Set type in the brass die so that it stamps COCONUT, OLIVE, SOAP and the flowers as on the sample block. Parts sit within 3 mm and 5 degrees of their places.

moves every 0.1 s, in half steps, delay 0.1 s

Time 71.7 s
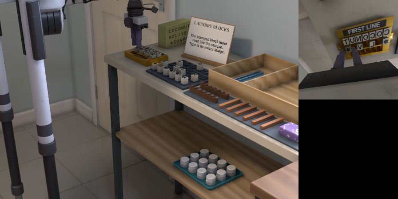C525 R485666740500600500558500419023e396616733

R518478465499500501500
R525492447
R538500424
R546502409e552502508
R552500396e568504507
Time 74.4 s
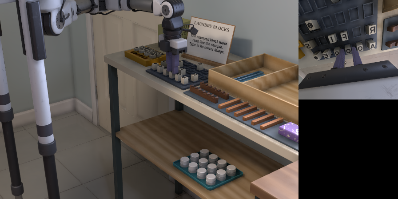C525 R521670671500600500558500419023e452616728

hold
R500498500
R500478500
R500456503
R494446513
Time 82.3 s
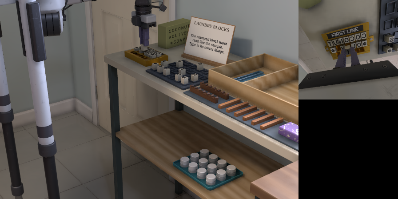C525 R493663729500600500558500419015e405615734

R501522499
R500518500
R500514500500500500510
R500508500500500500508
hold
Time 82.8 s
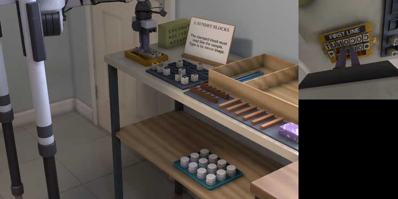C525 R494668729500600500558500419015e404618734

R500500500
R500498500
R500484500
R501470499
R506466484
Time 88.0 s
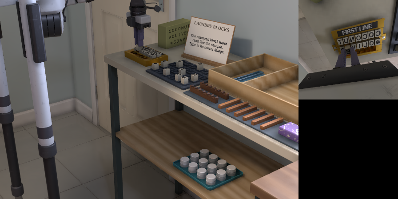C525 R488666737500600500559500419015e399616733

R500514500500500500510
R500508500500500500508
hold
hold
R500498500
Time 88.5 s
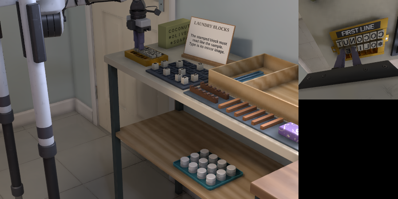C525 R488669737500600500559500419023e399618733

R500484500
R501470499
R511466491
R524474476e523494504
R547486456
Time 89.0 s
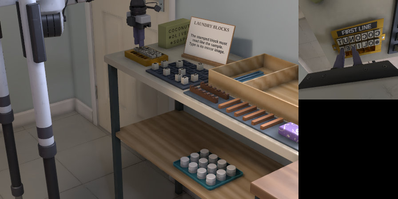C525 R488664736500600500559500419023e399615734

R568496435
R583502421
R591502412
R594502409
R592502408
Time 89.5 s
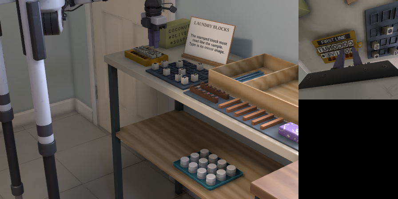C525 R506663720500600500559500419023e418614735

R587506414499502499500e602504484
R578510424e596508479
R558514444e570508482
R536514465e543508490
R516510485
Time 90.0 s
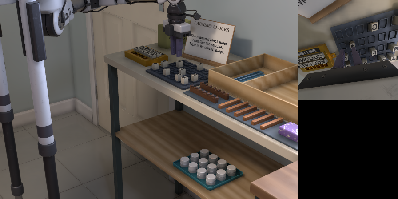C525 R526665700500600500558500418023e443614731

R507504495500500500500
hold
hold
R496512502
R496522502
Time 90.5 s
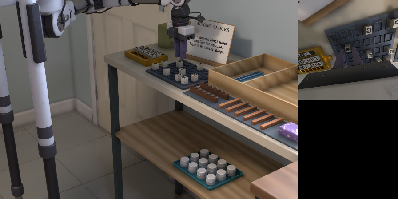C525 R529666698500600500558500419023e445615730

R497524500
R500518500500500500477
R500512500
hold
hold
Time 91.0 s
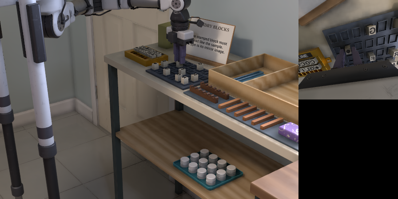C525 R528670698500600500558500419023e445617730

hold
hold
R500496500
R500476500
R496454502
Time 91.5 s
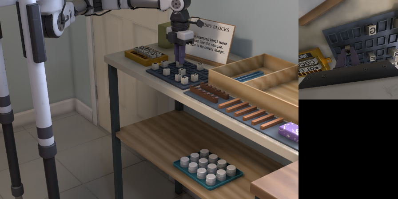C525 R528670698500600500558500419015e445617730

R481446510
R459454522
R426472538
R400490553
R386504559
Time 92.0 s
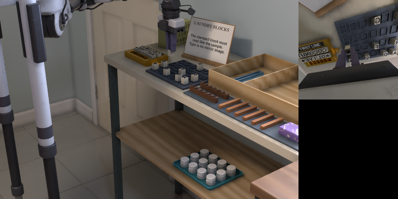C525 R517660704500600500558500419015e436612733

R390510558
R411516546
R438516533e433520497
R470510516
R490504505
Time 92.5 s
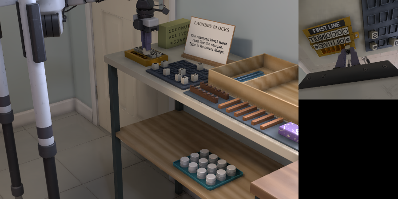C525 R495663715500600500558500419015e409615735

hold
hold
R501510501
R503518503
R501524501
R500522500
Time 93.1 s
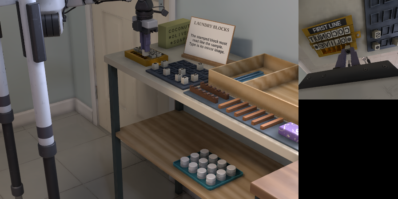C525 R495665716500600500558500419015e408617735

R500524500
R500526500500500500510
R500520500500500500508
hold
hold
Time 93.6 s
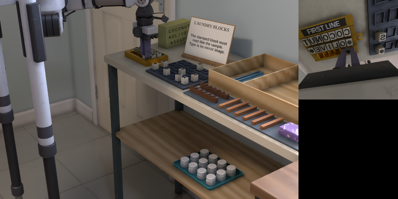C525 R495670716500600500558500419015e408620735

hold
hold
R499498501
R499484501
R501468499
R506460490
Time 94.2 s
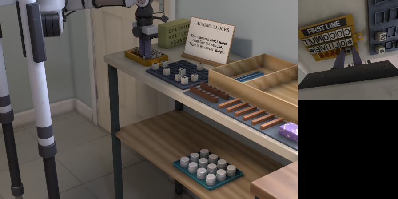C525 R495669716500600500558500419023e408619735

R513464477
R526478456
R537492434
R550500413
R558500402e595500496
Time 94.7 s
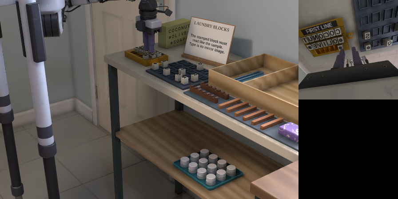C525 R500662708500600500558500419023e415615735

R560500396e603502490
R559500394
R560500396
R559506397
R554508406
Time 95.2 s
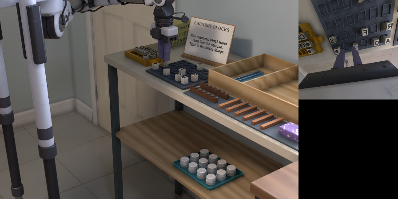C525 R515662682500600501558501419023e441614732

R546510421
R532512443
R521516465
R509512484
hold
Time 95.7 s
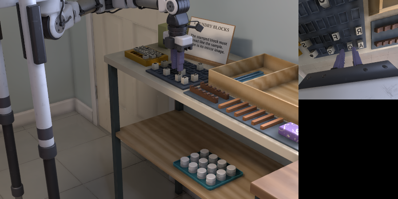C525 R525665664500600501558501419023e459614724

hold
hold
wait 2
R500500503
hold
hold
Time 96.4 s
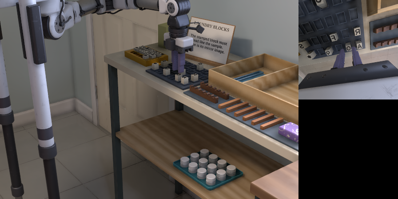C525 R526666664500600500558500419023e460614724

hold
R501510499
R504520498
R504524498
R503520500499500501477
R500512500
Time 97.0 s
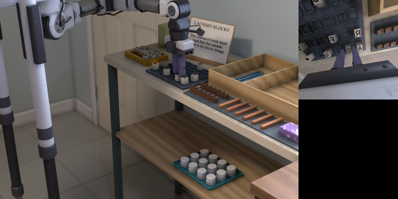C525 R526669664500600500558500419023e460615724

hold
hold
hold
hold
R500496500
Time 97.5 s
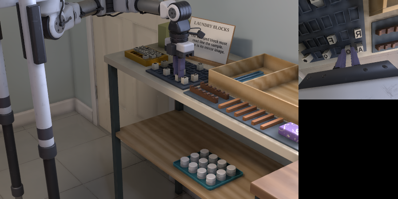C525 R526671664500600500558500419015e460616724

R500476500
R499456501e500484500
R495446509e493482505
R488452519
R475472540
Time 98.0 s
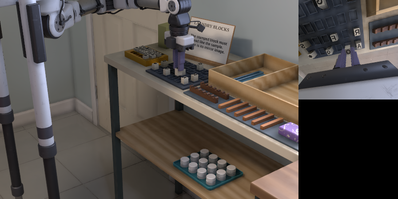C525 R526663664500600500558500419015e460614724

R464490559
R452500581
R445500593
R440500601
R437500604
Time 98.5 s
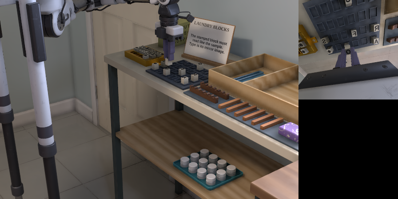C525 R516660680500600499558500419015e443613731

R436500606
R436500606501500499500e396510509
R437502604e401516503
R440506601
R449506588
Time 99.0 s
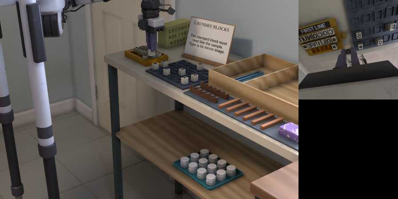C525 R500660707500600500558499418015e415615735

R458508572
R470512549
R481514531
R491510513
hold
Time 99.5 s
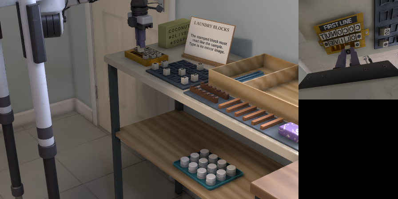C525 R490662723500600499558499418015e402617734

R500500500
hold
hold
R500508500
R501518499
R501524499
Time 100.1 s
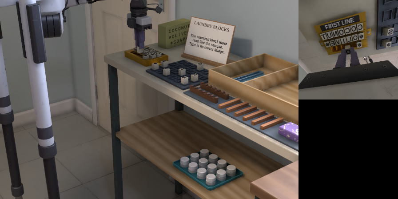C525 R489664724500600500558500419015e401618734

R501524499
R500524500
R500526500500500500510
R500518500500500500508
hold
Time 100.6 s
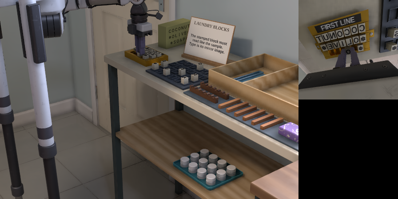C525 R489670723500600500558500419015e401621734

hold
hold
hold
R500496500
R500484500
R500468500
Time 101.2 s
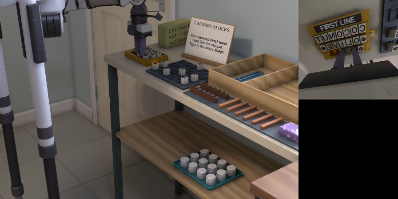C525 R489670723500600500558500419023e401621734

R507462495
R519464488
R535478475
R553490464
R573500447e590500504
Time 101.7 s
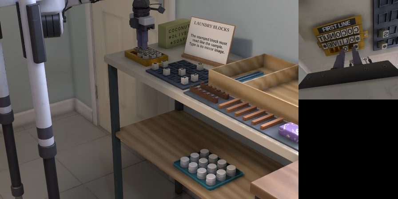C525 R493663721500600500558500419023e405617734

R591502436
R601500429500500500500
R605500427
R607500424
R607500424
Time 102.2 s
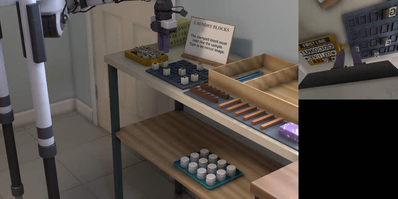C525 R516662705500600500558500419023e432615734

R607500424
R606502426e615498452
R603504429e607502445
R598504432e597502442
R583506443
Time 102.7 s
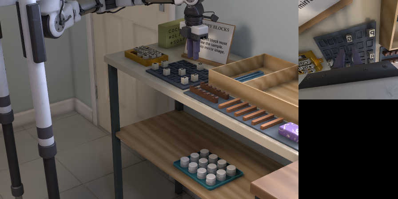C525 R543663687499600500558500419023e462614723

R567508455
R545512470
R527514481
R512512492
hold
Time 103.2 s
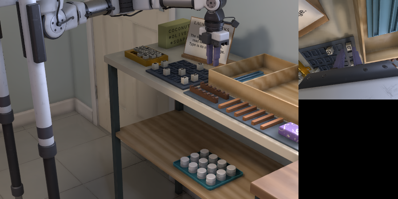C525 R558665676499600500558500419023e476614712

hold
R500500500500502500500
hold
hold
R497510500
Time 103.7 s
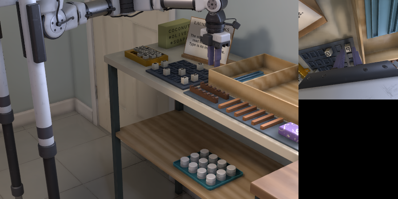C525 R558666676500600500557500418023e477614712

R496520502
R496524502
R499520501500500500477
R500512500
hold
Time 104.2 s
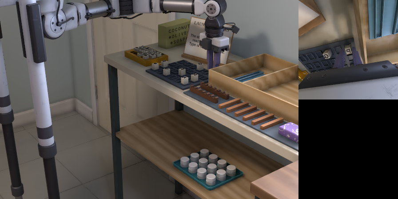C525 R558670676500600500557500418023e476616712

hold
hold
hold
R500496500
R500476500
R499456501
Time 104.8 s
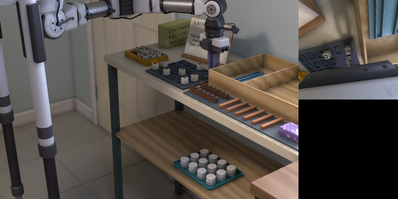C525 R558670676500600500557500418015e476616712

R493446505
R485450511
R470470524
R454488534
R435500549
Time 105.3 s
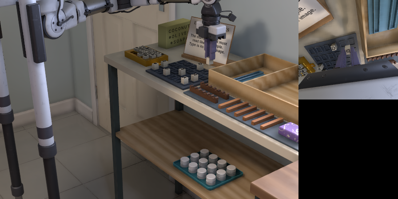C525 R554660679500600500557500418015e474611714

R420500560
R408500571
R401500575e394516553
R396502579
R396502579
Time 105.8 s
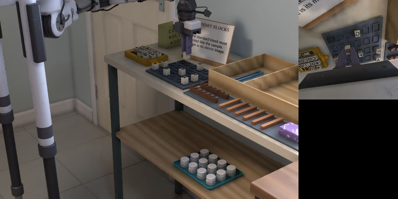C525 R532660695500600500557500418015e452612728

R396500579
R396500579
R397502580500498500500
R398502578
R404504572
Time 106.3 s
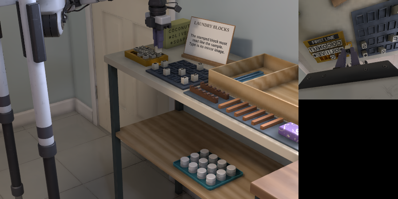C525 R505660715501600500558499419015e422615735

R412504566e402492493
R427506555e421476489
R442506545
R461508529
R476514518
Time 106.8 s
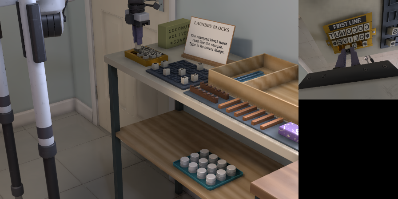C525 R486661730500600500558499419015e398612733

R489510509
hold
hold
R500510500
R500520500
R499524499
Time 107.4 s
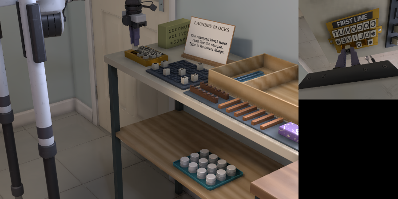C525 R484663731500600500558500419015e395614733

R500522500
R500524500
R500526500500500500510
R500520500501500501508
hold
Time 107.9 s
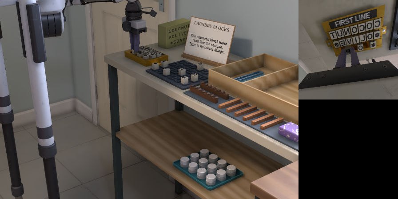C525 R484669731500600500558499419015e394617732

hold
hold
hold
R500496500
R500482500
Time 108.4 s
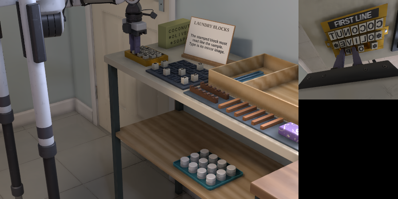C525 R484671731500600500558500419023e394617732

R501468499
R511462488
R525464474
R547478450
R567492431
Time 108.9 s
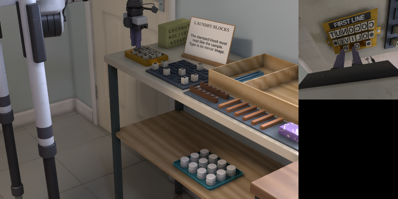C525 R486664729500600500558500419023e397613733

R579500417
R583502413
R580506413
R574512419e597508496
R557516438
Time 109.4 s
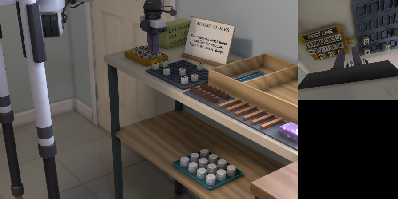C525 R505663709499600501558501419023e420611735

R537516461
R517510481
hold
hold
hold
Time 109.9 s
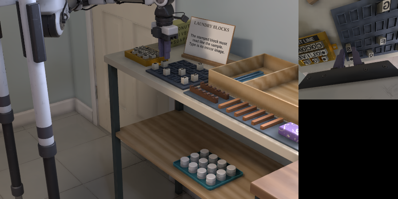C525 R514666699500600500558501419023e431613734

R499510499
R497520497
R499526499
R500520500
R500512500
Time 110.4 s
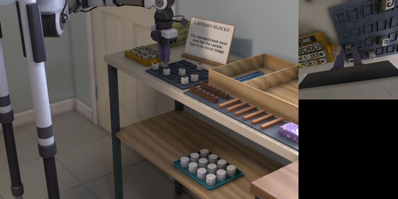C525 R513670699500600500558500419023e431614734

hold
hold
R500500500500500500477
hold
hold
hold
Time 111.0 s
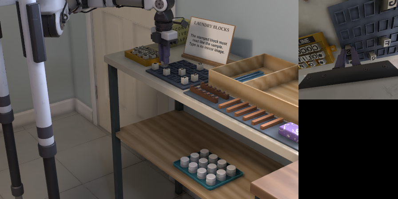C525 R513671699500600500558500419015e431615734

R500496500
R500476500
R499456501
R489446512
R475452526
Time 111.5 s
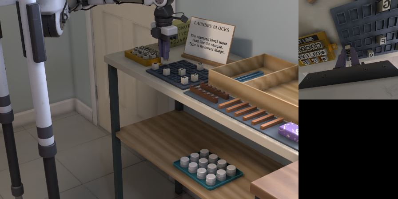C525 R513665699500600500558500419015e431613734

R452470545
R436490561
R428506570
R431512569
R442516556e430520497
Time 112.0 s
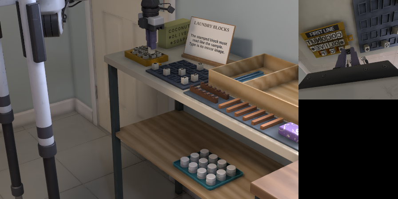C525 R499660713500600500558500419015e415610735

R460514539500500500500e454516494
R480510520
hold
hold
hold
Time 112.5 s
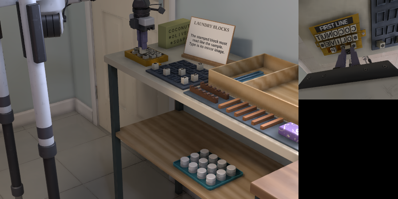C525 R492663720500600500558500419015e404613734

R501510501
R503520500
R501524499
R501522499
R500518500
